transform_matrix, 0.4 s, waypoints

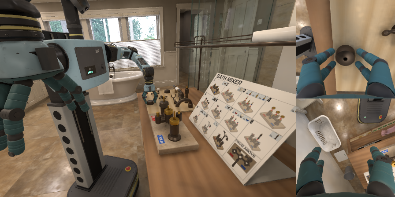R 345 -428 304, 0 0 -100, 0 100 0, 112, tips 19 -66 131, 19 66 131, -19 66 131, -19 -66 131. L 302 317 37, -1 0 -100, 91 42 0, 50, tips 18 33 131, 19 -33 131, -19 -33 131, -19 33 131. Base. Camera 586 -578 416, -30 89 -36, 95 29 -7
right matrix: -1.000 -0.001 -0.002 0.345 -0.001 1.000 0.001 -0.428 0.002 0.001 -1.000 0.304; gripper: 0.112; thumb: 0.019 -0.066 0.131; index: 0.019 0.066 0.131; middle: -0.019 0.066 0.131; ring: -0.019 -0.066 0.131
left matrix: -0.419 0.908 -0.005 0.302 0.908 0.419 0.001 0.317 0.003 -0.004 -1.000 0.037; gripper: 0.050; thumb: 0.018 0.033 0.131; index: 0.019 -0.033 0.131; middle: -0.019 -0.033 0.131; ring: -0.019 0.033 0.131
base: 0.000 0.000 0.000

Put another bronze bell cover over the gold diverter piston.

left matrix: -0.419 0.908 -0.002 0.302 0.908 0.419 0.000 0.317 0.001 -0.002 -1.000 0.028; gripper: 0.051; index: 0.019 -0.034 0.131; middle: -0.019 -0.034 0.131
